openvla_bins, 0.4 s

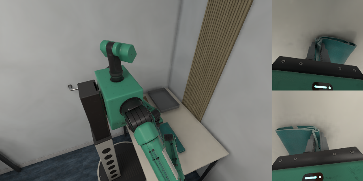R 274 499 1073, 20 73 65, -91 38 -14, 14. L 203 356 1257, 19 73 65, 91 -38 15, 14. Base. Camera 1080, -2 -79 -62

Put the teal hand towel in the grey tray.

130 128 129 128 128 129 23 130 127 128 128 128 128 23 128 128 128
